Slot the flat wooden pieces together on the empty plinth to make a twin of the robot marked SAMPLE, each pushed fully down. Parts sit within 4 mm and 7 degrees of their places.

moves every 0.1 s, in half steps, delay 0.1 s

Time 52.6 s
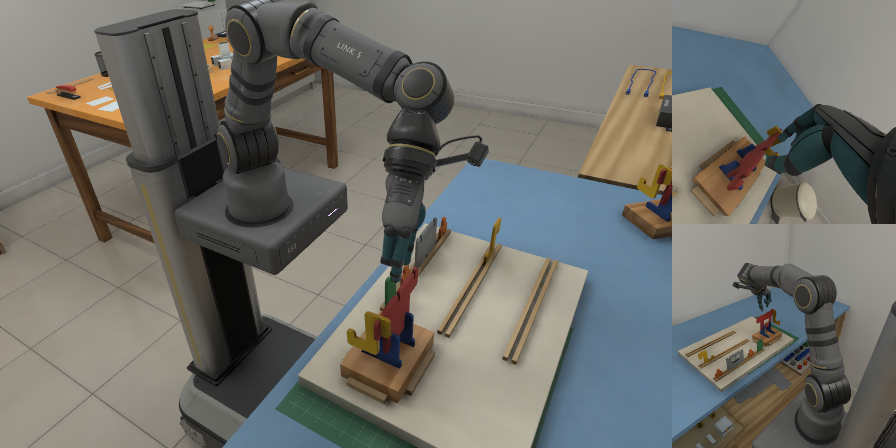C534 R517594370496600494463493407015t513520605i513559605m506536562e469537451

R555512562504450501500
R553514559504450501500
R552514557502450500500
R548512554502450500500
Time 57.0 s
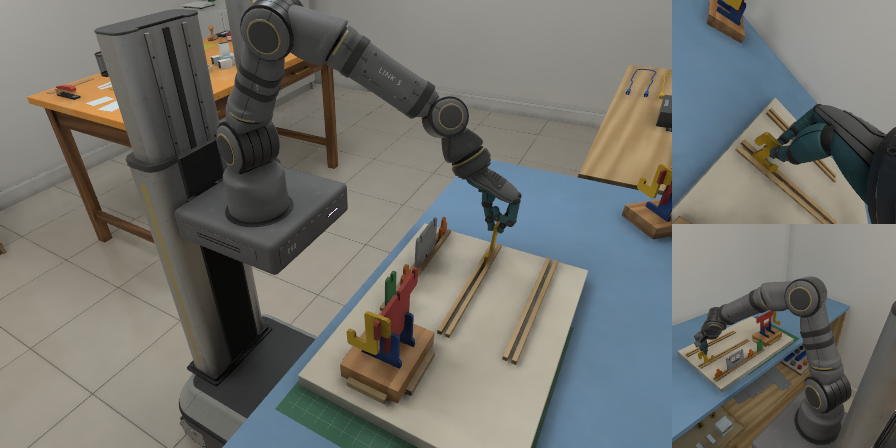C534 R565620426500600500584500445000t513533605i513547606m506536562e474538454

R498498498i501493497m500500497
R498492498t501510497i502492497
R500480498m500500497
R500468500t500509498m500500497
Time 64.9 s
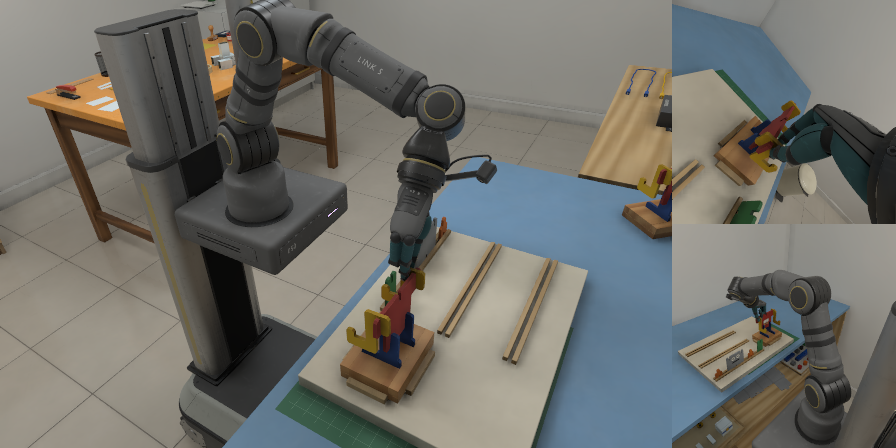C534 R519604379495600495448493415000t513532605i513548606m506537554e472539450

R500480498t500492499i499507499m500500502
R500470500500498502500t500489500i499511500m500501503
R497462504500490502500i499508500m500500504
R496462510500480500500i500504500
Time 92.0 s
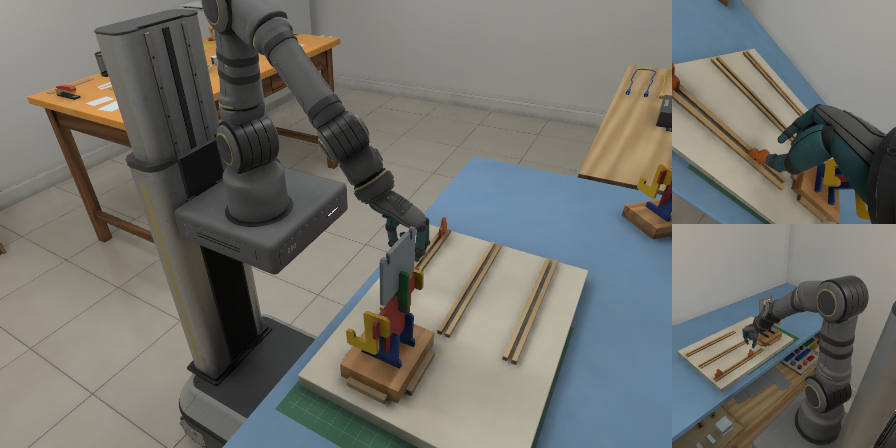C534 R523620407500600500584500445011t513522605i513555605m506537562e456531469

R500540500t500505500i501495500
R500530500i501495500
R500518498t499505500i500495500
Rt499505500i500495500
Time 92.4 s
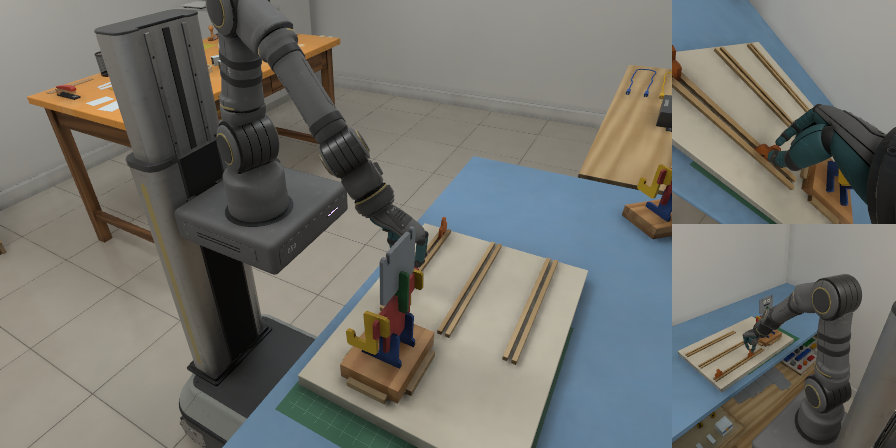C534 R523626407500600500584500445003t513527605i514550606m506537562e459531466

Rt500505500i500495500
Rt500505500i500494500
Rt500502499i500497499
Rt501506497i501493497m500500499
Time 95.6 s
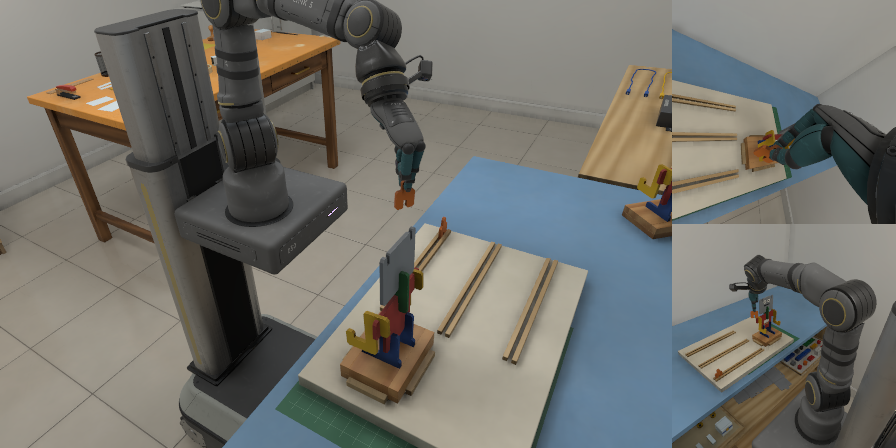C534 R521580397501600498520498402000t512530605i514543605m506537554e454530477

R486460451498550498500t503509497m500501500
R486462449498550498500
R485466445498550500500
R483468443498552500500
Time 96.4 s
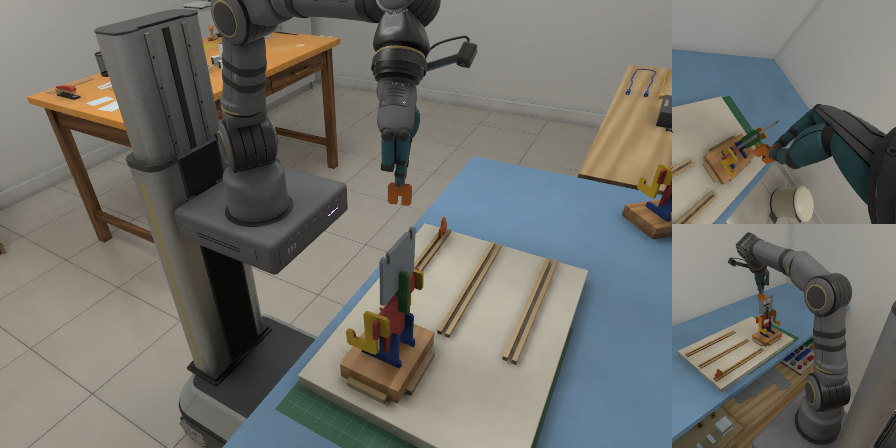C534 R516568381501600497466498406000t513531604i514543605m506538554e462533459

R477474417498550500500
R474482411500548500500
R475502417500538500500
R479524428500524500500
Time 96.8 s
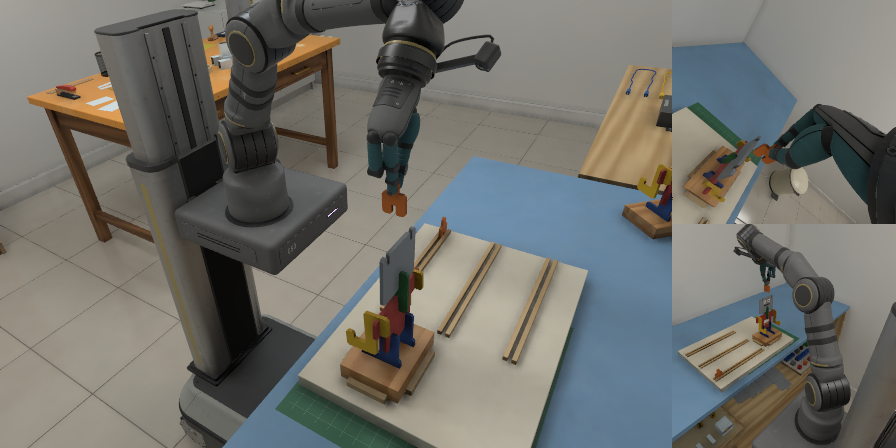C534 R512564368500600497443497418000t513531604i514544606m506538554e469540446

R486534451498512500500
R490532472t501508498i501496498
R496522487
R499512496
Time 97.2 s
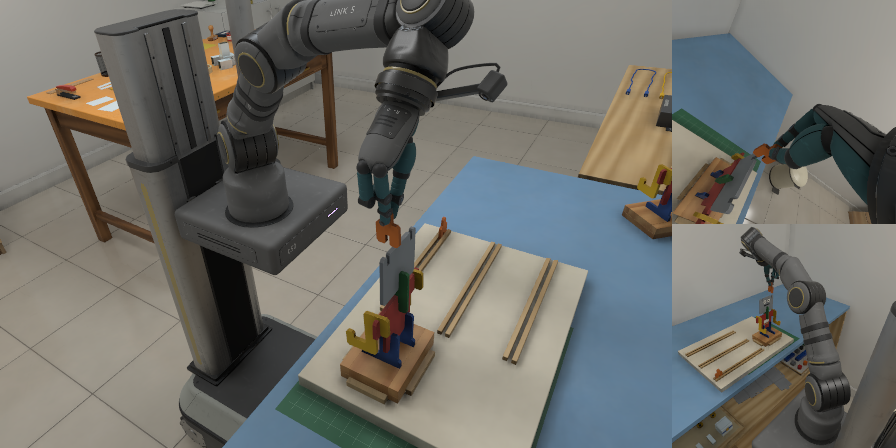C534 R510569360500600496436497423000t513531604i514544606m506538554e473546439

hold
hold
hold
hold
R502504500497494504500
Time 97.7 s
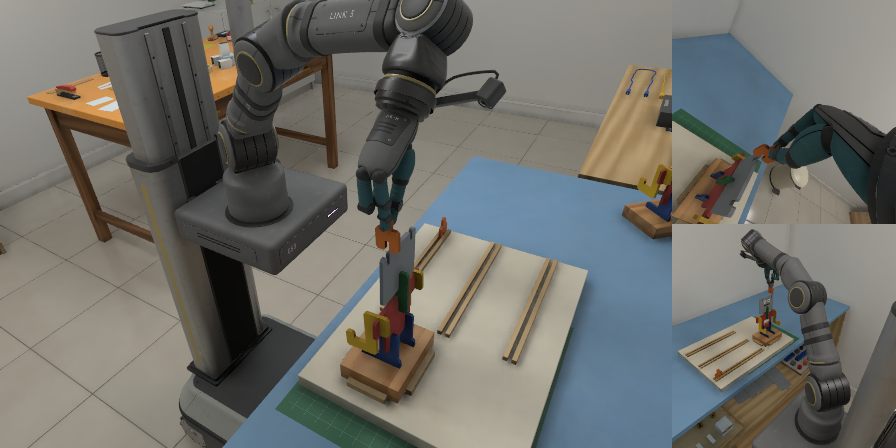C534 R510570360500600496436497423000t513530605i514543605m506538554e473545439

R502508502497488506500
R502512502497488506500
R500514502497492504500
R500514500
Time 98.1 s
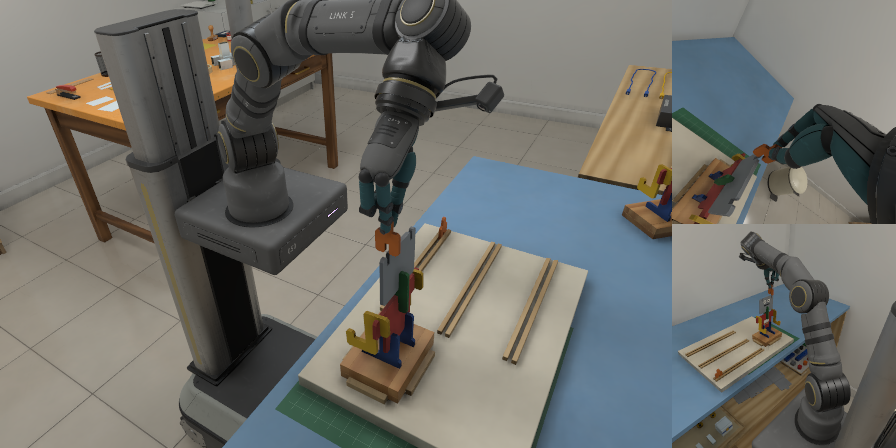C534 R510571360498600495440494420000t513530605i514543605m506538554e472544440

R500514500
R500516498
R500516498
R500516498
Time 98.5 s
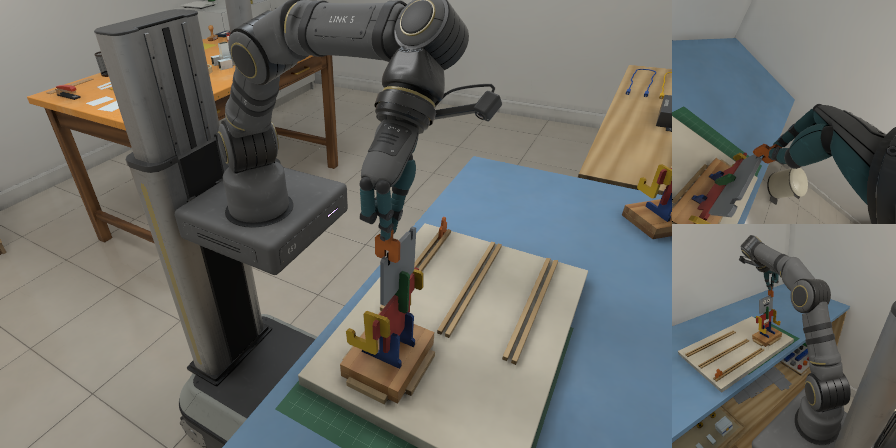C534 R510574360497600494441494420000t513530605i514543605m506538554e471543441

R502514498502498502500
R504514499
R504514499
R505516497
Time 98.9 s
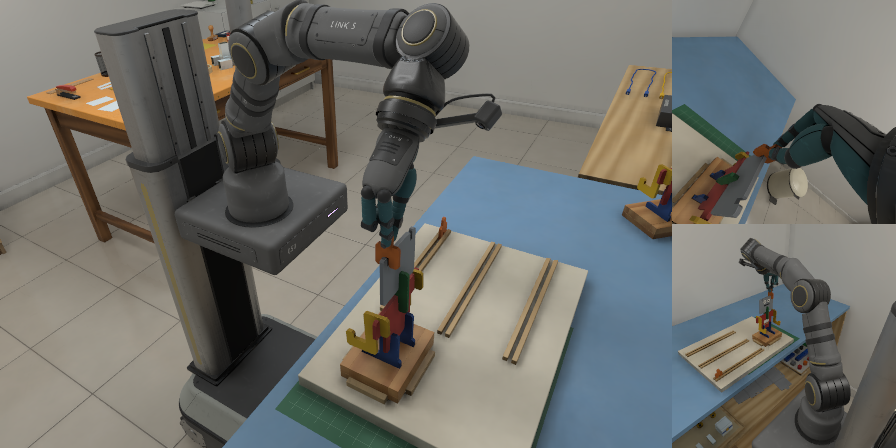C534 R511576360497600494442493419000t513530605i514543605m506538554e471543441

R502516498
R502514498
R500512498
R500510498
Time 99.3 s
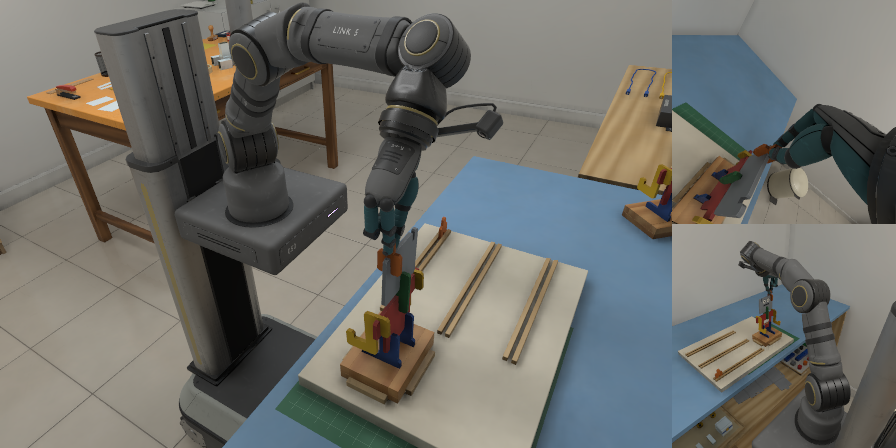C534 R511578360496600495442493419000t513530605i514543605m506538554e471543441

hold
hold
hold
R500500500t500505498i500498499
R500498500500500502500t500501500i500499500
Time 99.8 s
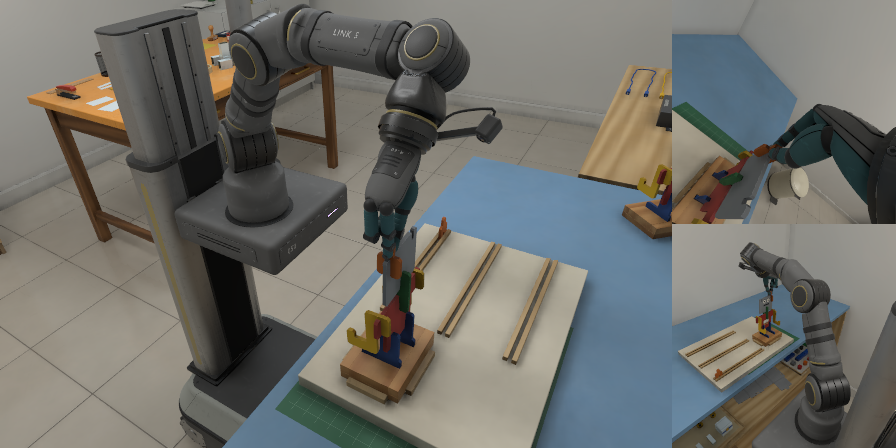C534 R511579360496600495442493419000t513531605i514543606m506538554e471543441

R500496500t500499500i500501500
R502494500t501499500i500502501
R500494500t501498500i500503501
R500490500t500498500
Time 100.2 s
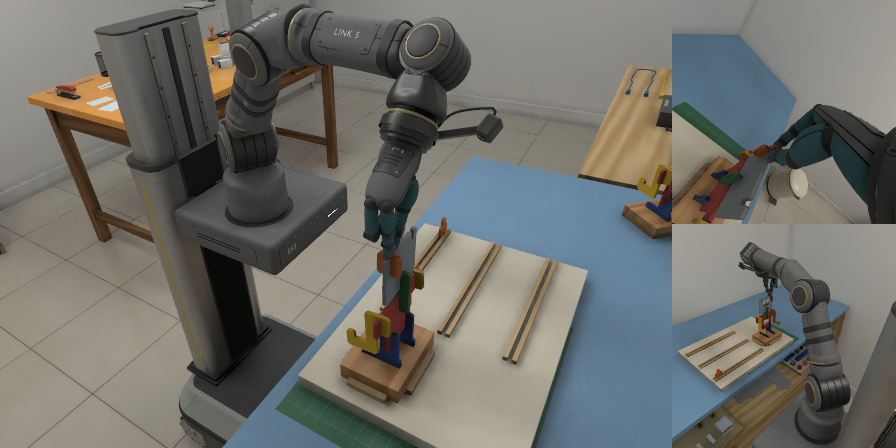C534 R511579360496600494442493419000t513528605i514544606m506538554e471543441

R500480500t500493500i499509500m500499502
R502468502t499489499i498516500m500499504
R509458520502496500500t500492500i499512499m500499506
R518454541502490500500t500497500m500500502
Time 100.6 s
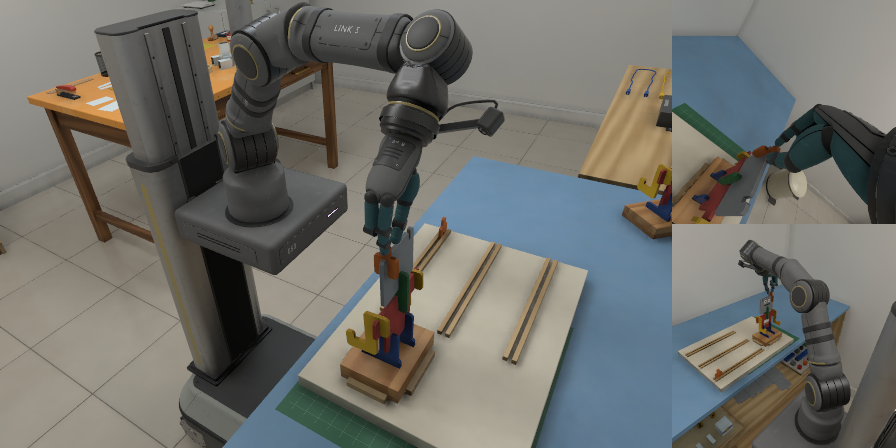C534 R511576360496600494442493419010t513522605i513553606m506537556e472544440

R531472572502476500500i500501499m500500502
R542496594502464500500t500501500m500500502
R544518602502456500500m500500503
R542530602502452500500
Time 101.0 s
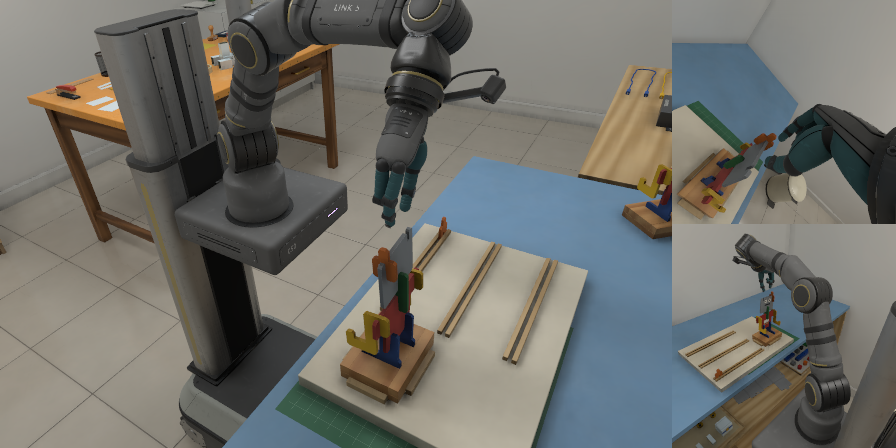C534 R515572369496600495450493413016t513519605i513559605m506536560e470540447

R540534593504450501500
R535536587504450501500
R533536582504450501500
R532534578504450499500
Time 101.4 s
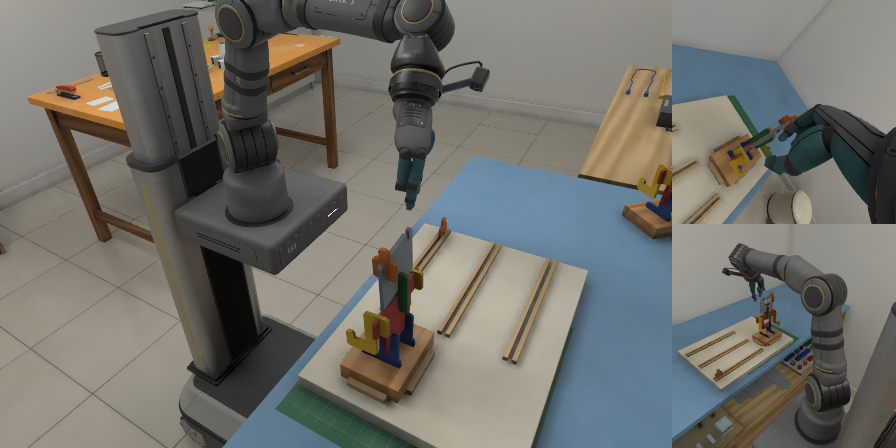C534 R521576384497600495475494403016t513519605i513559605m506536562e463534459

R532534576504448499500
R531532572504448499500
R531532572504448501500
R531530570502450500500
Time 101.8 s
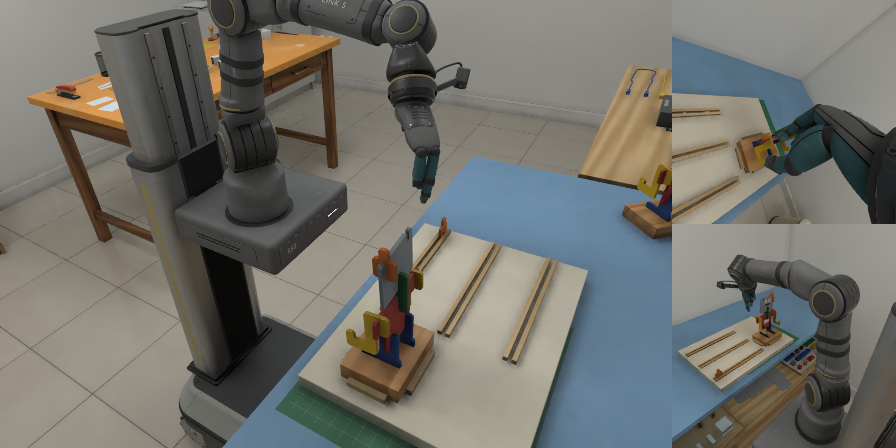C534 R526582396498600496503496400016t513519605i513559605m506537562e459531468

R531532570502450500500
R531532570504450501500
R531532572504448499500
R531532572504448499500
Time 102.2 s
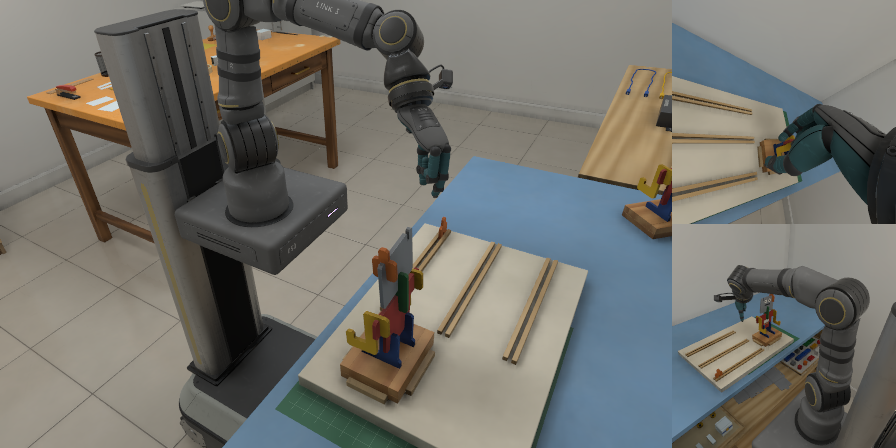C534 R531587408499600496530497405016t513519605i513559605m506537562e456531475

R533532574504448501500
R532534576504450501500
R536538581504450501500
R535544583502450498500
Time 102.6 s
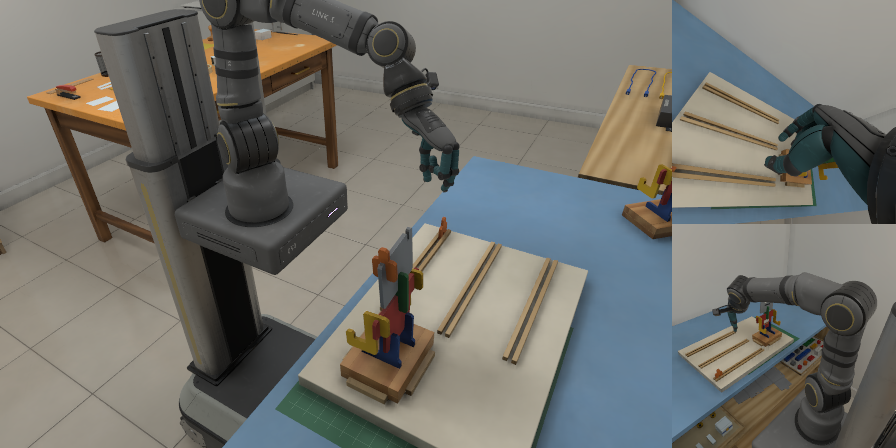C534 R536592420499600498555499416016t513519605i513559605m506537562e453531479

R537558585502448498500
R537570585504450501500
R534584576504458501500
R529592561502470500500
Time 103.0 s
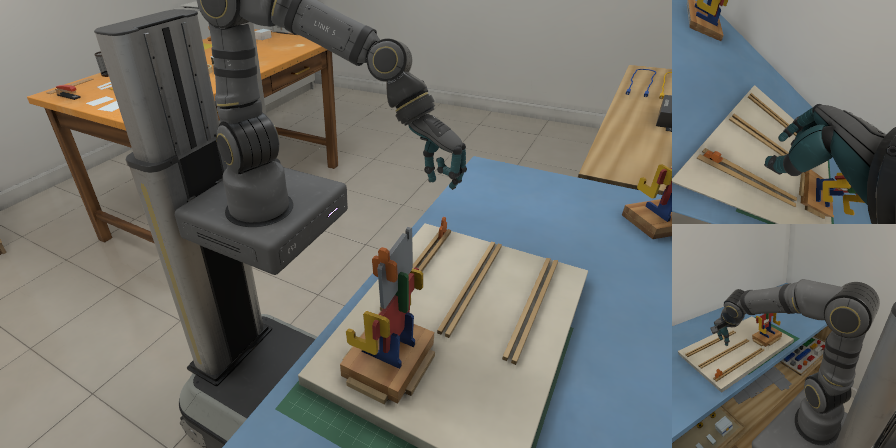C534 R542600433500600499576499435016t513519605i513559605m506537562e452531480

R519586544502482498500
R510572526
R504548513
hold
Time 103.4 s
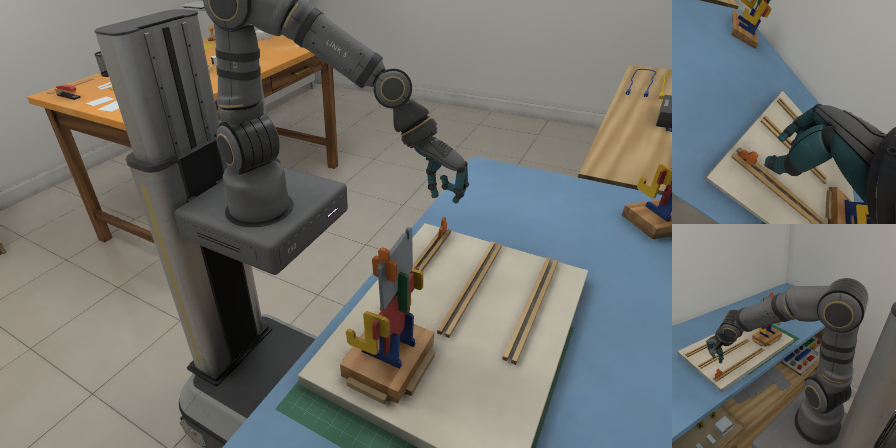C534 R545614441500600500584500445016t513519605i513559605m506537562e456531476

hold
hold
hold
hold
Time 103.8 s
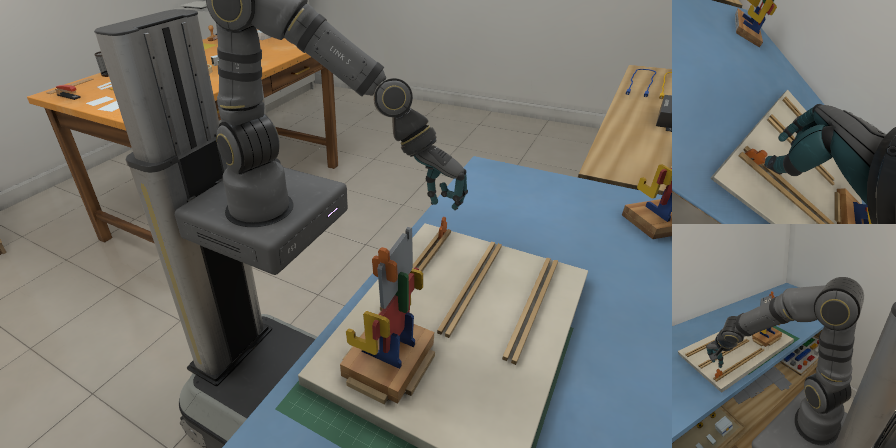C534 R546617442500600500584500446016t513519605i513559605m506537562e457531474

R500516498t500506500i500495500
R501530496
R500544498t500506500i500495500
R502546498t500505500i500495500
R500540500t500505500i500495500
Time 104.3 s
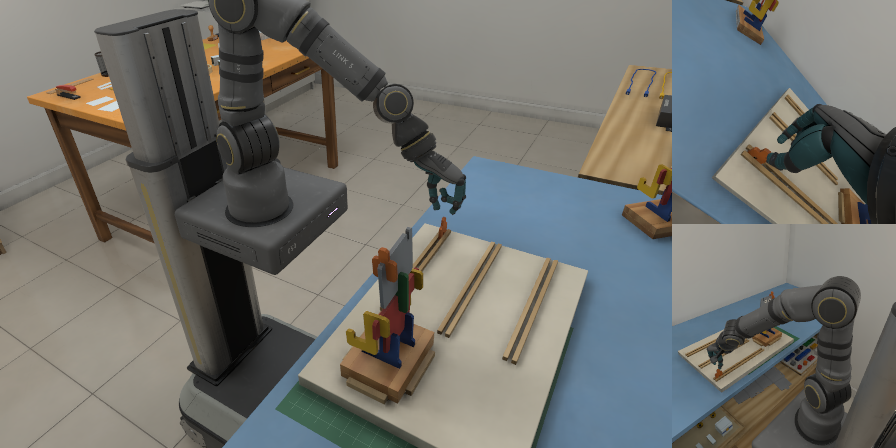C534 R546621442500600500584500446008t513525605i513555605m506537562e459531472

R500530500t500505500i501495500
Rt500505500i501495500
R500508498t500505500i501495500
Rt499506500i500495500
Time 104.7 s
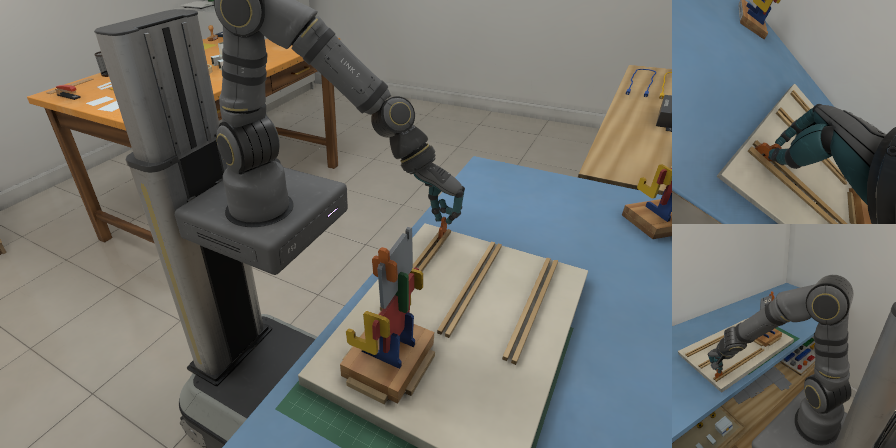C534 R546626442500600500584500445000t513531605i514549606m506537562e462532469

Rt500502499
Rt501505498i501495498m500500499
Rt501507497i501492497m500500497
R500496500i501493497
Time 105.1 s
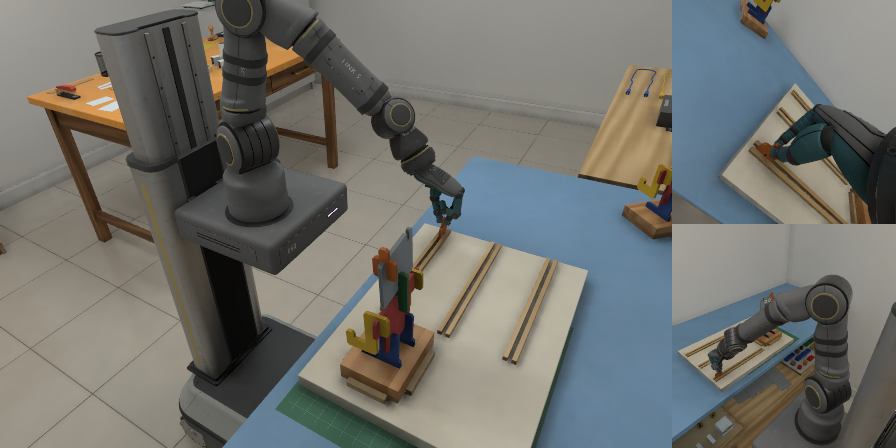C534 R546626442500600500584500446000t513532605i514546606m506537562e462532469

R500492500t500509497i501492497m500500497
R500480500m500500497
R500468498
R500456498
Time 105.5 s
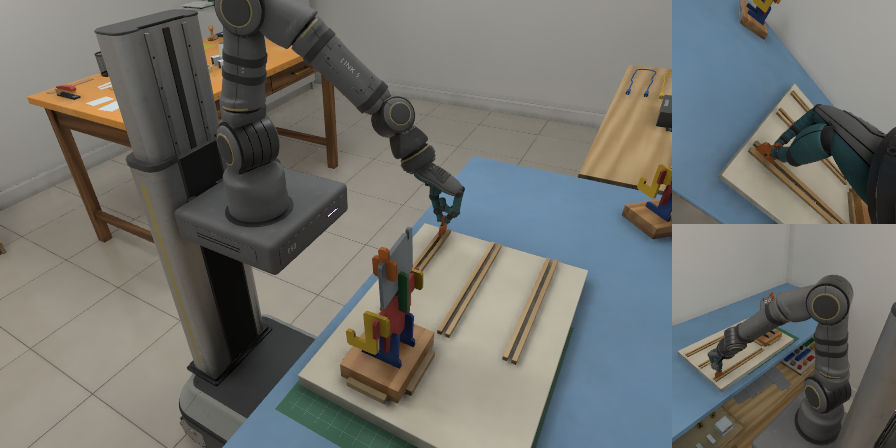C534 R546625442500600500584500446000t513533605i514546606m506537558e461531470

R500452498t501508498m500500497
R500464498
R500478498
hold
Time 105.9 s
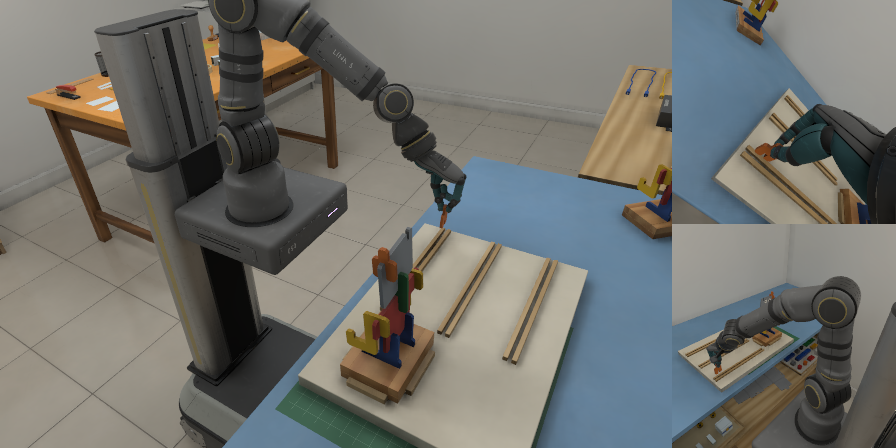C534 R546619442500600500584500445000t512533605i514546606m506537555e458531473

hold
hold
hold
R493486483500502502500
R487470468500506502500
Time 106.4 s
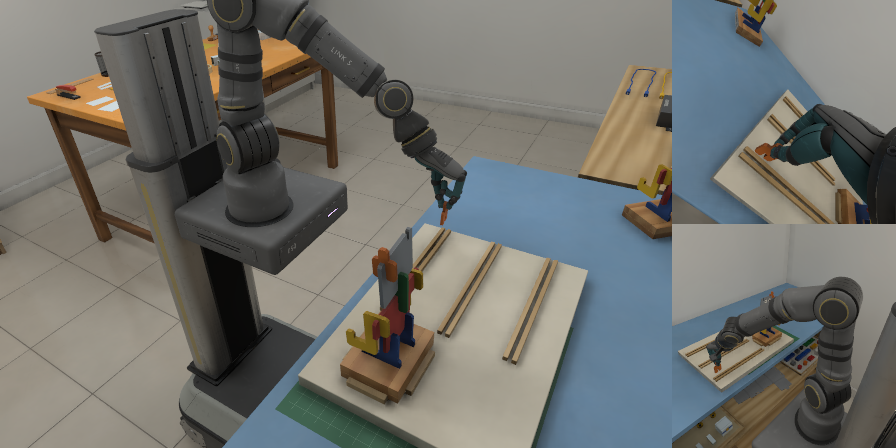C534 R546618442500600500584500446000t512533605i514546606m506537554e458531474

R477452444500520500500
R471440428500532500500
R468438424500544500500
R470440424500548500500t502509497m500501500e495500517
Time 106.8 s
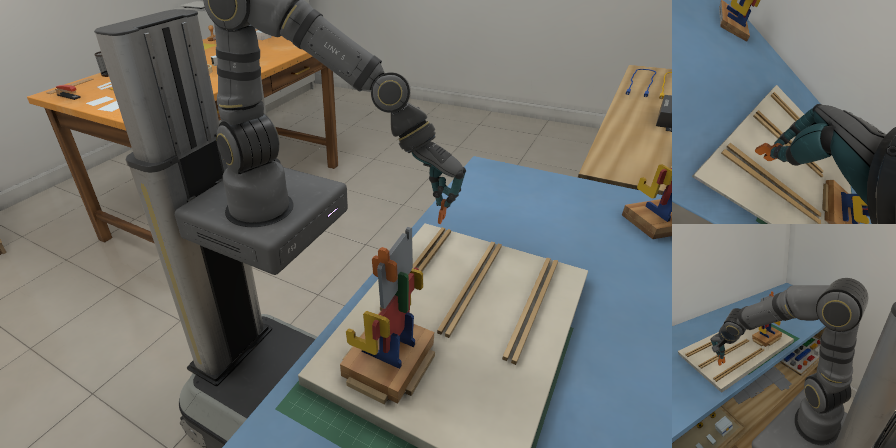C534 R543612435500600500579500439000t512533605i514546606m506537554e456531476

R471446428500550500500
R472450433500550500500
R476454437500550500500
R475456439500550500500
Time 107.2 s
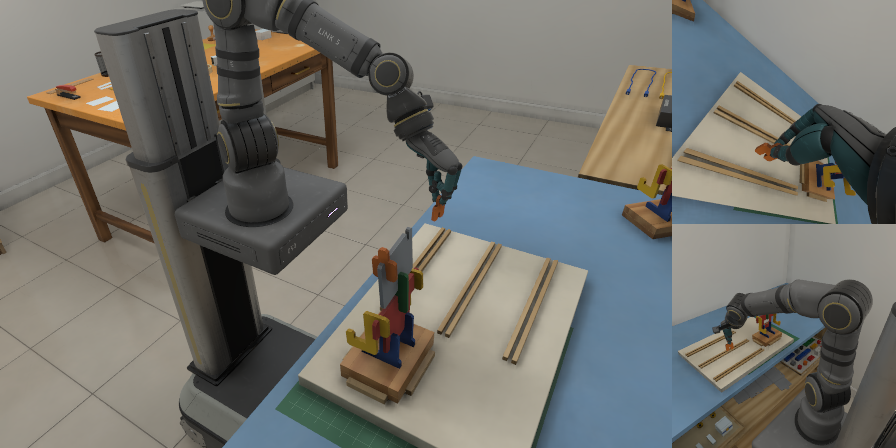C534 R539603424500600501561500421000t513533605i514546606m506538554e455531478

R477458442500550500500
R477458444500550500500
R479458444500552500500
R478458446500552500500
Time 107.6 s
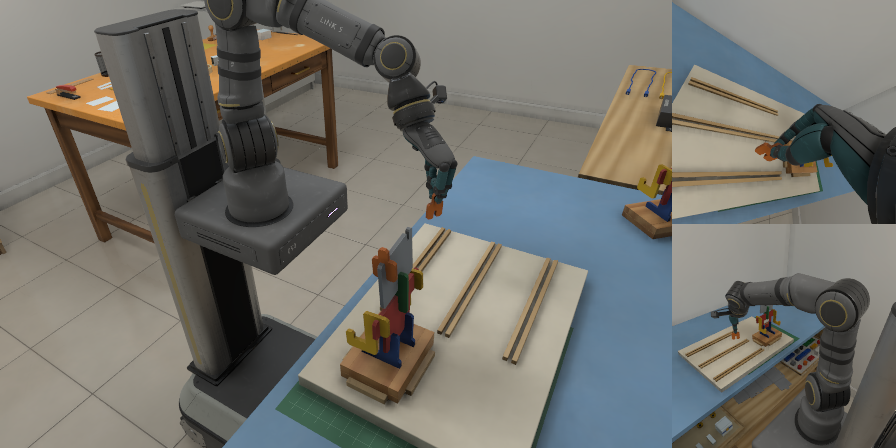C534 R535596415500600501537501407000t513533605i514546606m506538554e456531476

R478460446500550500500
R478460446500550500500
R478462446500550500500
R478460446500550500500
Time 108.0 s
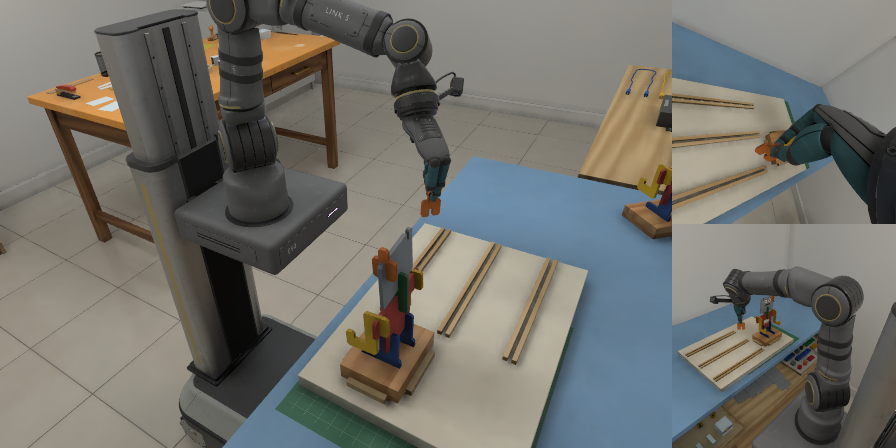C534 R532590406501600501511501401000t513534605i514546606m506538554e459531471

R479460444500550502500
R477458444500550502500
R477458442500550500500
R475456439500550500500
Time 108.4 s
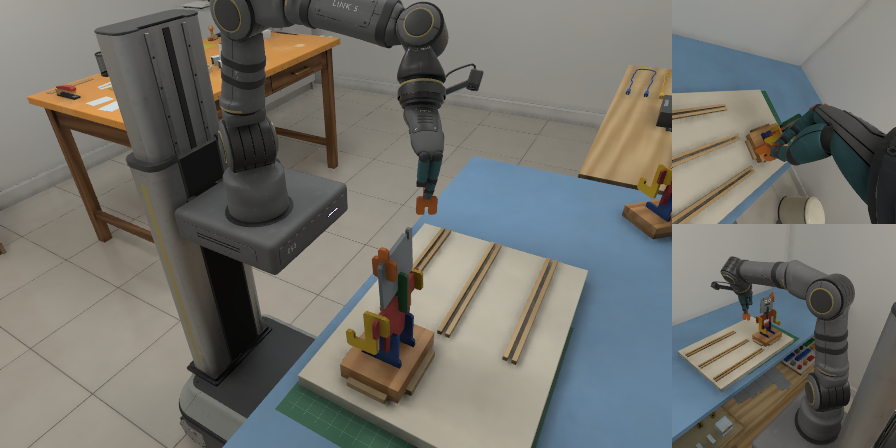C534 R528583398501600501483501401000t513534605i514546606m506538554e462532463

R474454435500550500500
R473450431500550500500
R468448422500550500500
R467446416500546500500
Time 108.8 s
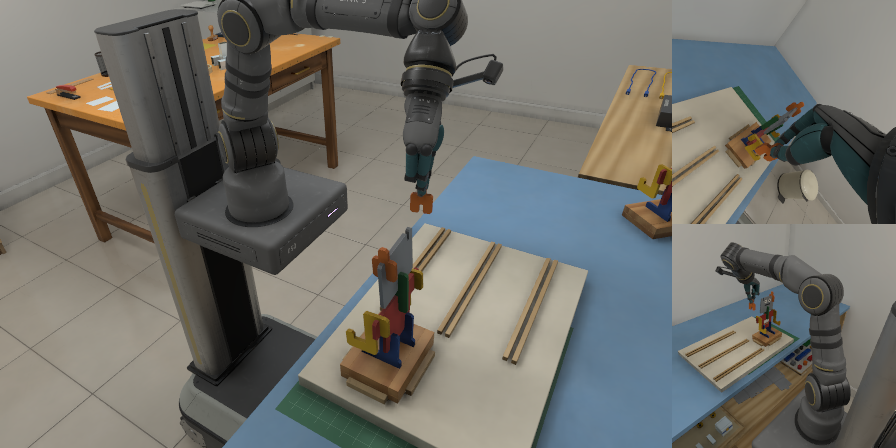C534 R524576388502600501458502409000t513534605i514546606m506538554e466535454

R465456415500536502500
R468470422500522502500
R475490443500512502500
R482504463
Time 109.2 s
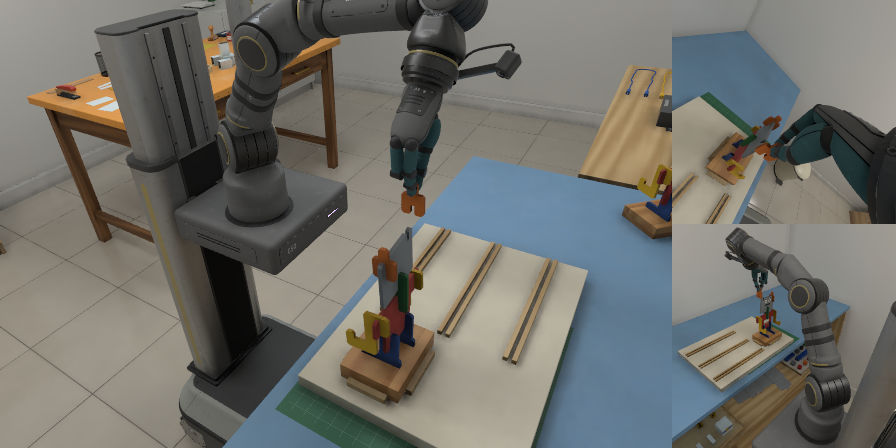C534 R520569375502600501439502420000t513534605i514546606m506538554e473542444

R491508480500502500500
hold
hold
hold
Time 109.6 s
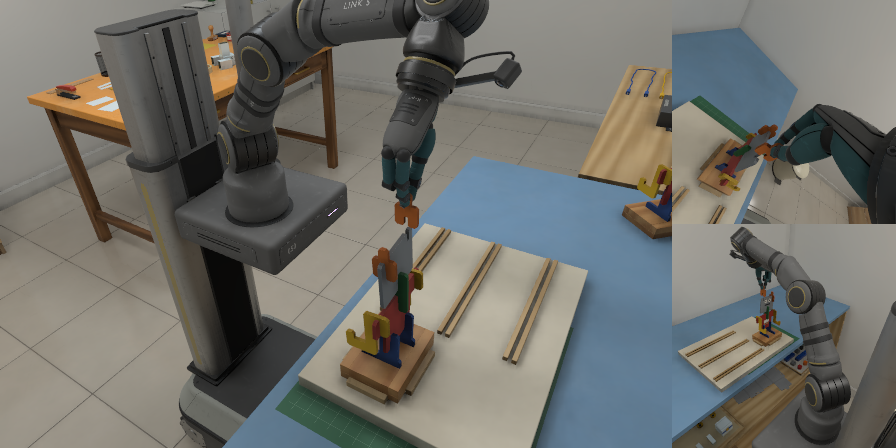C534 R517569371501600501437502422000t513534605i514546606m506538554e474544441

hold
R500502500498498500500
R500506502498494500500
R500510502498494500500
R500514502
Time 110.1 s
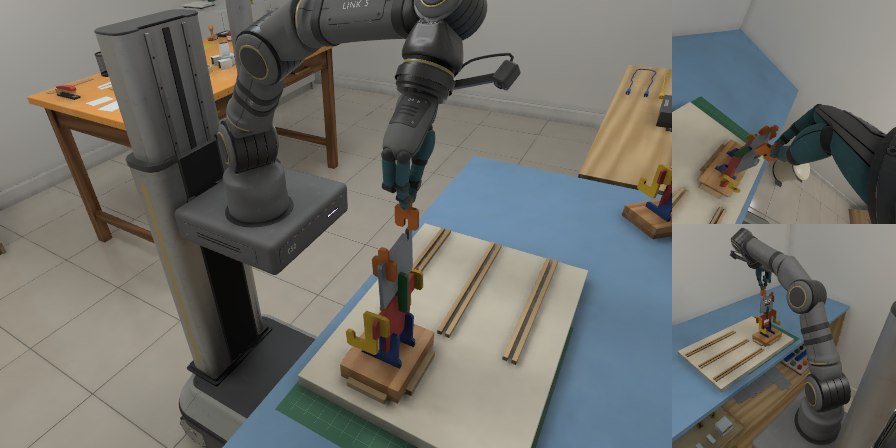C534 R517570371501600500439501421000t513534605i514546606m506538554e473544442

R502516502
R502516500500498500500
R502514500e490498498
R502514500
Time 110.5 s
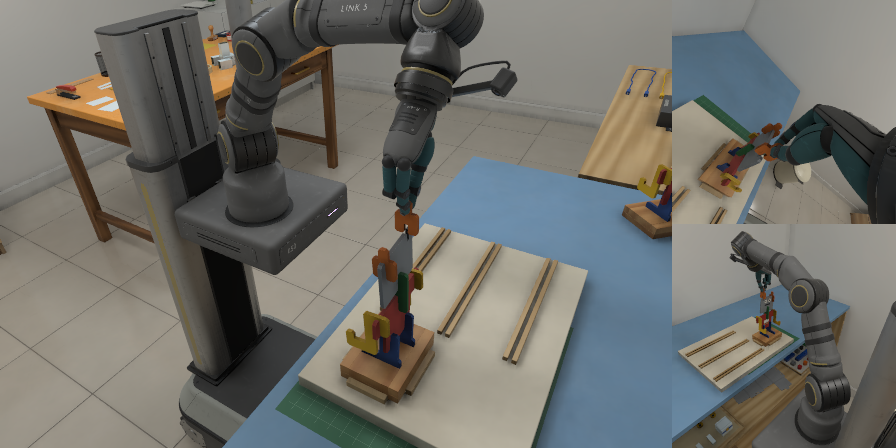C534 R518572371502600500440501420000t513534605i514546606m506538554e472542443

R502514502498500502500
R504514503
R506514503497500504500
R506514503497500506500
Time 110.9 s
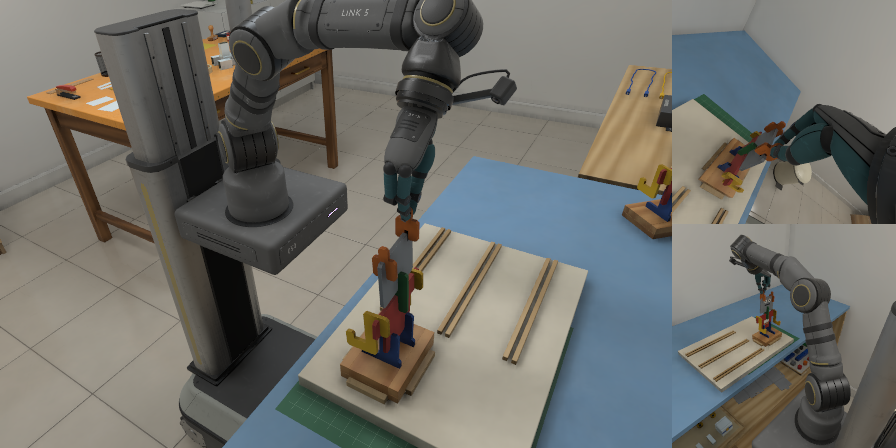C534 R518574371501600499440500420000t513534605i514546606m506538554e471542443

R508514503497500506500
R507514505495500505500
R505514505
R506514503497500504500
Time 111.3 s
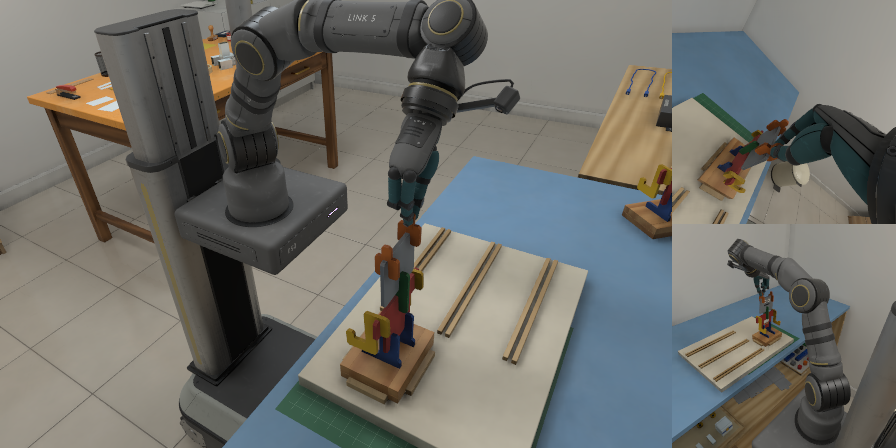C534 R519577372498600497440497420000t513534605i514546606m506538554e472542443

R504514503
R502512500
hold
R500504500
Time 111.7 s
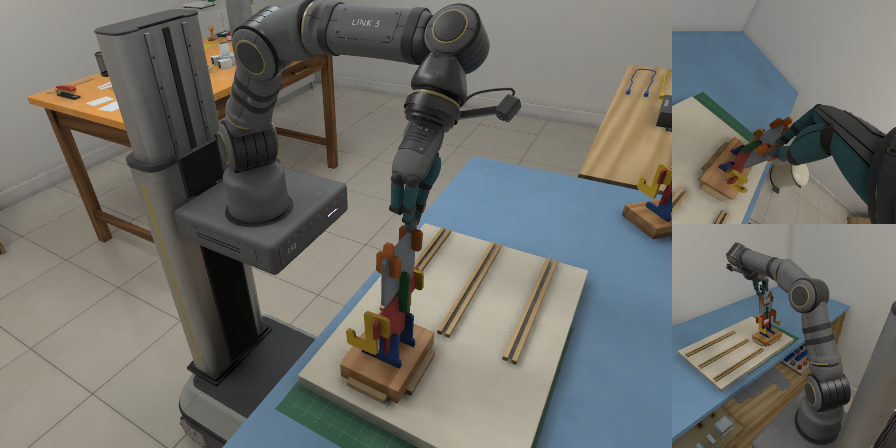C534 R519579372497600496440495420000t513534605i514546606m506538554e472542443

Rt502508497
hold
hold
hold
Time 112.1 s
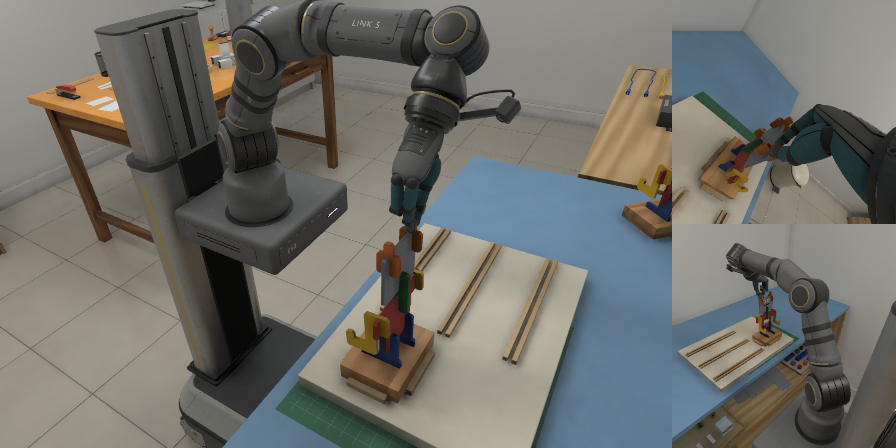C534 R519579372497600497440495420000t513533605i514546606m506538554e472542443

Rt501505499i501495499
R500496500t500501500i500499500
Rt500499500i500501500
R500494498t500499500
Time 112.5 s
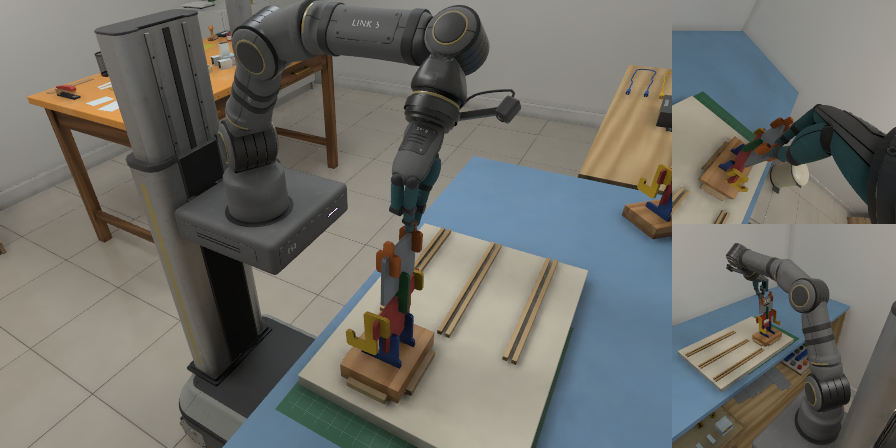C534 R519579372497600497440495420000t513532605i513547606m506538554e472542443

R500494498t500498499i500502499
R500490498t500498500i499503500
R500480500t500493500i499507500m500500502
R500470502t500488500i499511500m500499503
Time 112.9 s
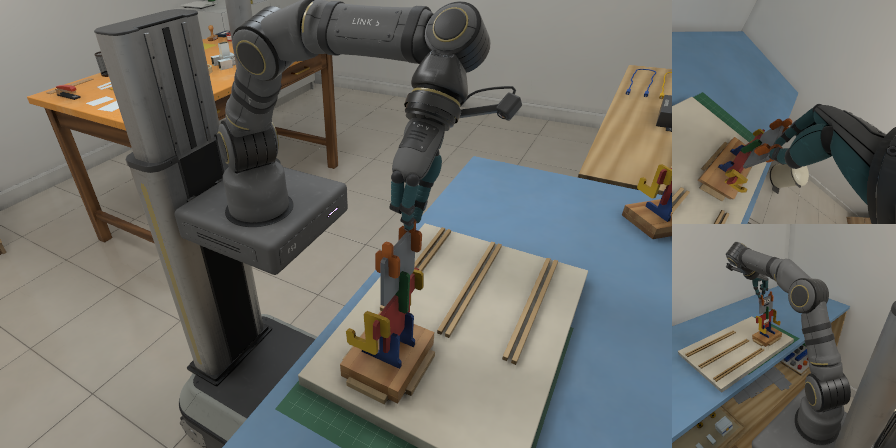C534 R519578372497600497440495420001t513530605i513550606m506538555e472542443

R498464514t500484500i500514500m500500503
R497466530t500483500i500517500m500498504
R497470558t500486500i500513500m499500504
R497476583m499500504
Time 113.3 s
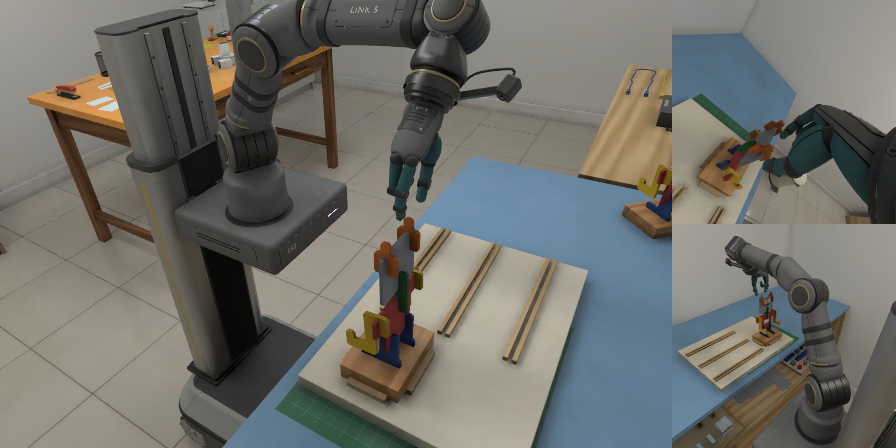C534 R519573375497600497440495420027t513513605i513567606m506536559e472541444

R495480592
R496486588
R497490570
R498494550
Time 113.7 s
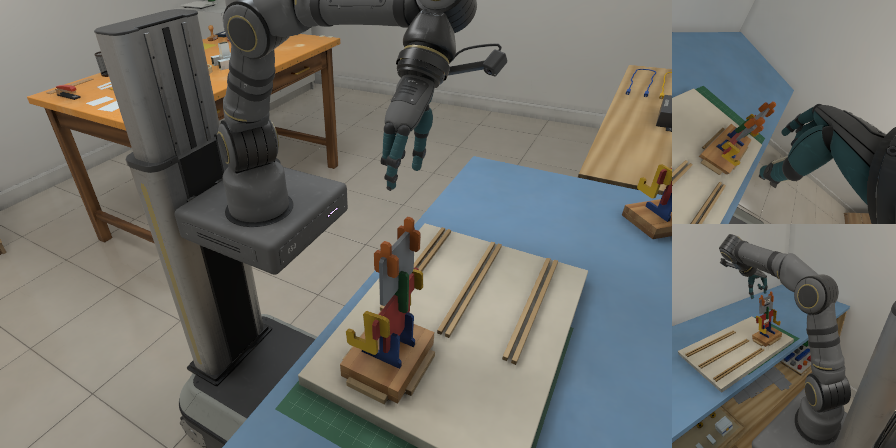C534 R518570388497600496440495420035t513507605i513572606m505537562e468536453

R497496530
hold
R499498506
hold
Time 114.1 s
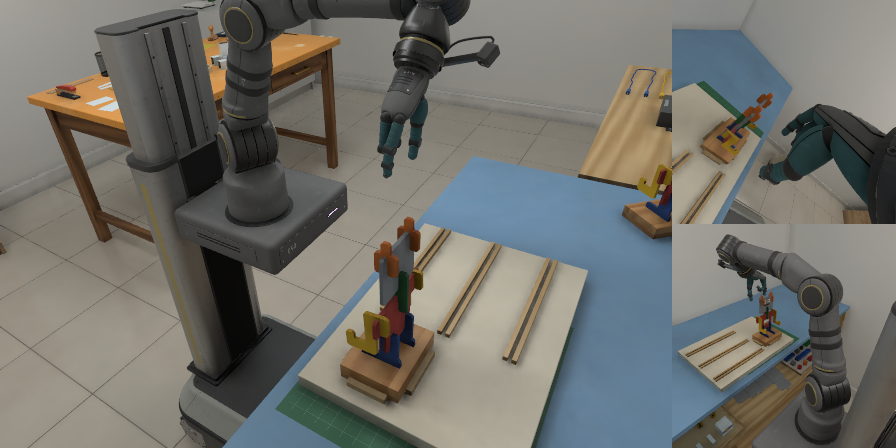C534 R518569394497600496440495420035t513506605i513572606m505537562e466534457

hold
hold
R500500498
hold
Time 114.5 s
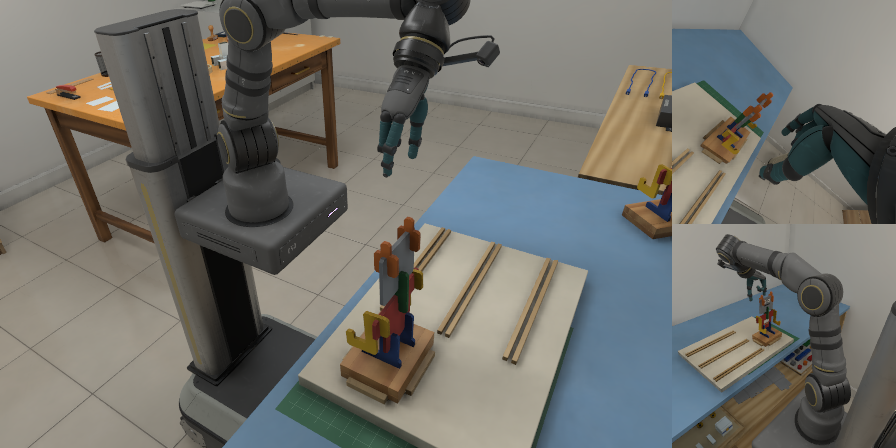C534 R518569394497600497440495420035t513506605i513572606m505537562e466534457

hold
hold
hold
